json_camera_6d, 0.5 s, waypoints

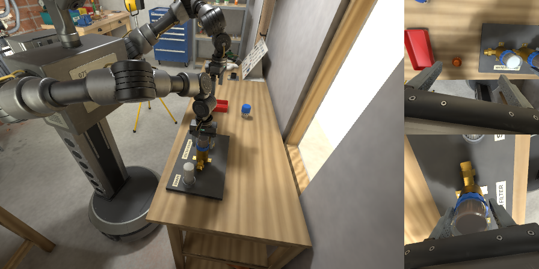R 3 45 814, -3 75 66, -99 -12 8, 67. L 72 -231 890, -4 75 66, -37 61 -70, 110. Base. Camera 692, 4 -75 -66
{"right": {"position": [0.003, 0.045, 0.814], "rotation": [-0.139, 0.652, -0.746, -0.990, -0.117, 0.083], "gripper": 0.067}, "left": {"position": [0.072, -0.231, 0.890], "rotation": [0.928, 0.270, -0.256, -0.370, 0.605, -0.705], "gripper": 0.110}, "base": [0.000, 0.000, 0.000]}

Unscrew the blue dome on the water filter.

{"right": {"position": [0.003, 0.046, 0.813], "rotation": [-0.975, 0.121, -0.188, -0.221, -0.651, 0.726], "gripper": 0.067}, "left": {"position": [0.072, -0.231, 0.889], "rotation": [0.928, 0.270, -0.256, -0.370, 0.606, -0.705], "gripper": 0.110}, "base": [0.000, 0.000, 0.000]}
